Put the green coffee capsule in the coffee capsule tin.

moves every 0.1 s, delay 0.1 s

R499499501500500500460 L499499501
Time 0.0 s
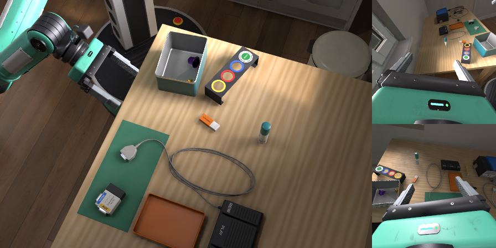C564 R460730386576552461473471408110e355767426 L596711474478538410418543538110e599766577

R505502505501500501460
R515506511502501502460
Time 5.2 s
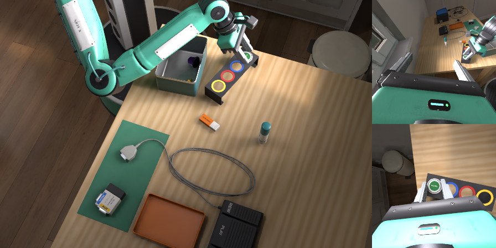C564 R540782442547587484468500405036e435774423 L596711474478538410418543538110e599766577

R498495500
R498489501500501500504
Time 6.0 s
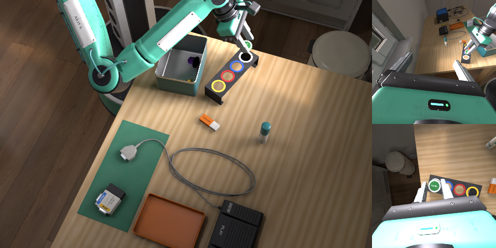C564 R538765442545588484468500405036e439765421 L596711474478538410418543538110e599766577

R465480495501499503500e472466477
R457490494501499502500e463476480
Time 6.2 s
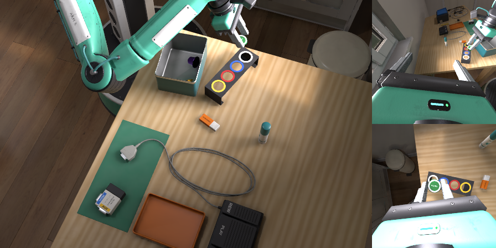C564 R532759442543589485468500405036e437756416 L596711475478538410418543538110e599766577

R455497493501499503500e462491486
R455500493501499503500e459491488
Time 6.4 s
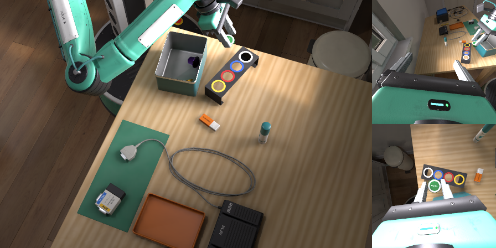C564 R523758440542590486469500405036e428750411 L596711474478538410418543538110e599766577

R456501493501499503500e456486488
R455500493501499503500e457491492
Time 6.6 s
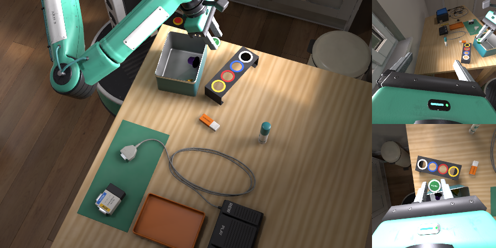C564 R511758438540591487469499405036e414747407 L596711474478538410418543538110e599766577

R455501493502499504500
R455502493
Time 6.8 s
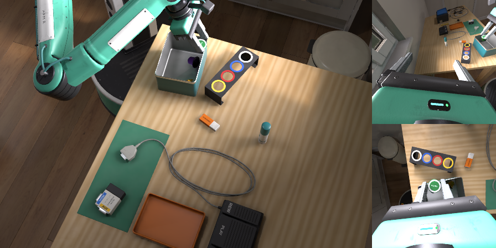C564 R501758437538592488470500405036e405746406 L596711474478538410418543538110e599766577

R457504494501499503500
R467507495501499503500
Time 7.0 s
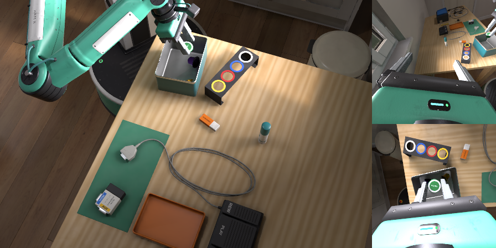C564 R491759435536593489471500404036e395747407 L596711474478538410418543538110e599766577

R480510497
R490507499500500501500
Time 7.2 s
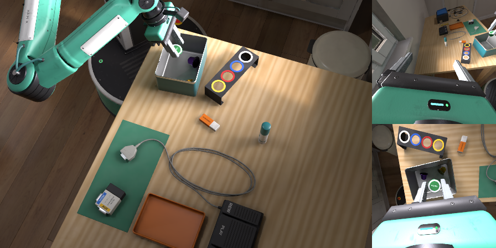C564 R487760435535593490471500404036e392747407 L596711474478538410418543538110e599766577

hold
hold
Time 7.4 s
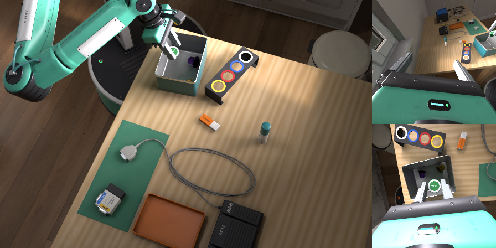C564 R486762435534593490471500404036e389748407 L596711474478538410418543538110e599766577

hold
R500513499
R501527499
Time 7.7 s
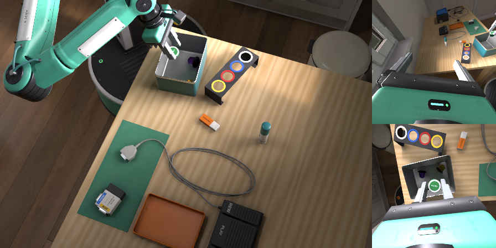C564 R486762435534593490471500404036e389748407 L596711474478538410418543538110e599766577

R501536500
R499538500
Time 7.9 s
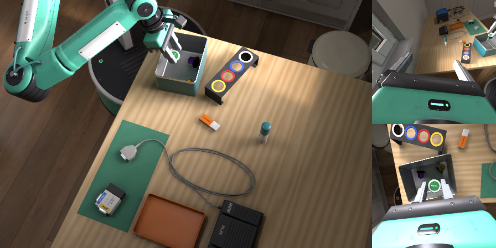C564 R487770434534593490471500404036e387753409 L596711474478538410418543538110e599766577

R499535500
R499528501
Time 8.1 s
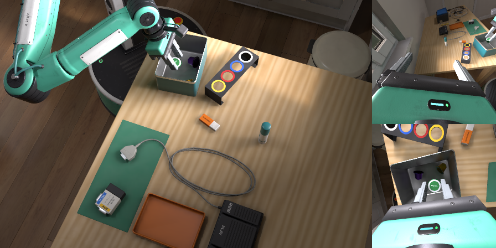C564 R487778434534593490471500404036e385758411 L596711474478538410418543538110e599766577

R499518501
R499510500
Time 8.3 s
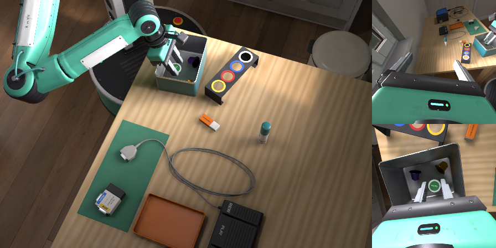C564 R487783434534593489471500404036e384759412 L596711474478538410418543538110e599766577

R499505500
hold
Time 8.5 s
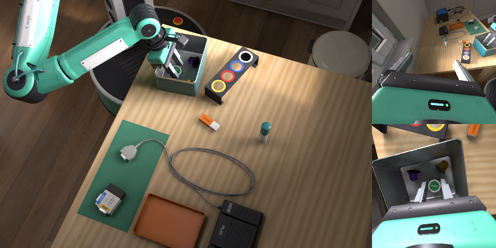C564 R487786434534593489471500404036e383760412 L596711474478538410418543538110e599766577

hold
R499500501500500500510
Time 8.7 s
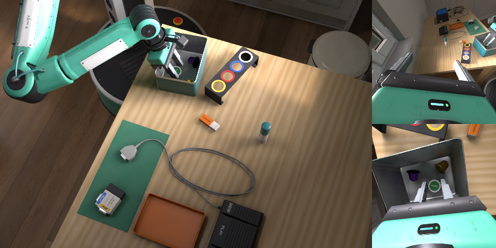C564 R487786434534593489471500404036e383760412 L596711475478538410418543538110e599766577

hold
hold
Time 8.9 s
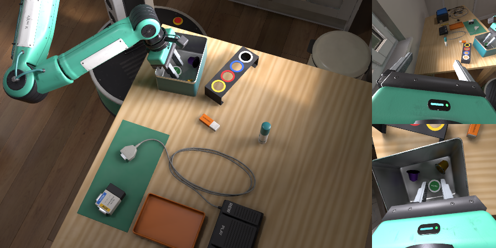C564 R487786434534593489471499404037e383760412 L596711474478538410418543538110e599766577

hold
R499493500
